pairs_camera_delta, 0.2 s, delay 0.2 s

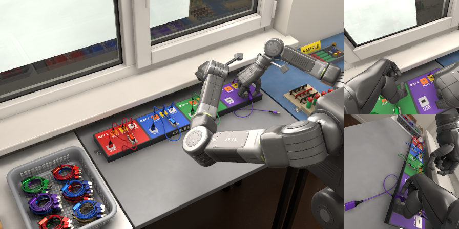R 297 -69 1768, 2 74 68, -91 29 -29, 8, tips 22 26 111, 19 53 106, 7 45 63, -10 43 57, -22 41 52. L 164 -131 1729, 28 47 84, 49 68 -54, 6, tips 17 -32 106, 18 -63 108, 6 -44 74, -10 -40 66, -21 -39 60. Base. Camera 1160, 0 -75 -67

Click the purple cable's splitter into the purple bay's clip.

R: position x=-7 y=+1 z=+0 rotation rx=+0.2 ry=+0.2 rz=-0.4 grip=-8 thumb thumb_x=-5 thumb_y=+13 thumb_z=-7 index index_x=-2 index_y=+6 index_z=+2 middle middle_x=+0 middle_y=-2 middle_z=+10 ring ring_x=+0 ring_y=-2 ring_z=+8 little little_x=+1 little_y=-2 little_z=+7 | L: position x=-3 y=+2 z=+1 rotation rx=+0.0 ry=+0.2 rz=-0.2 grip=+1 thumb thumb_x=+0 thumb_y=+0 thumb_z=+0 index index_x=+0 index_y=+0 index_z=+0 middle middle_x=+0 middle_y=+0 middle_z=-1 ring ring_x=+0 ring_y=+0 ring_z=-1 little little_x=+0 little_y=+0 little_z=+0 | base forward=+0 left=+0 turn_left=+0.0
